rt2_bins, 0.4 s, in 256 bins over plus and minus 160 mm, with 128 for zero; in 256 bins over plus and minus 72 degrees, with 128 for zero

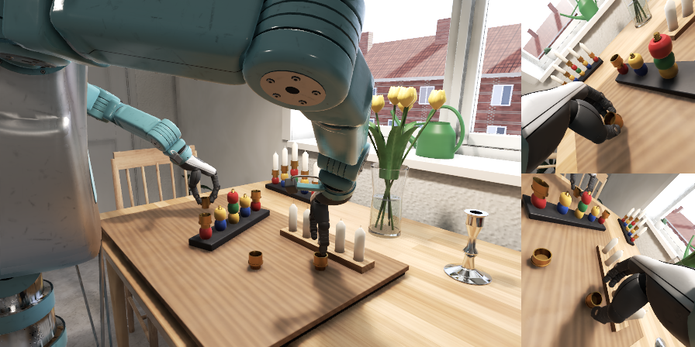R 511 -275 84, 0 0 -100, 64 76 0, 52, tips 15 13 124, 24 80 125, 7 81 125. L 479 153 75, 0 0 -100, -100 7 0, 20, tips 15 -30 124, 24 -64 125, 6 -65 125. Base. Camera 19 -706 374, 60 77 -23, 79 -62 0

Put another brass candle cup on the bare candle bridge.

0 128 127 127 128 128 128 117 128 128 128 128 128 128 128 128 128 151 81 160 128 128 158 236 126 141 133 128 121 130 128 121 131 128 128 128
